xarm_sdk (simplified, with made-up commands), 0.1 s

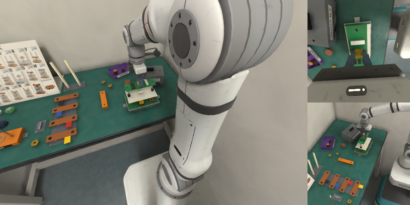R 466 29 145, 1 0 -100, -100 0 -1, 23. Camera -4 124 555, 60 -22 -77, -34 -94 0
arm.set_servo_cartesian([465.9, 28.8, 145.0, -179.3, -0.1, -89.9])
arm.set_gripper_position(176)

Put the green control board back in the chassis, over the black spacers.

arm.set_servo_cartesian([466.3, 29.8, 138.7, -179.3, -0.1, -90.0])
arm.set_gripper_position(4)
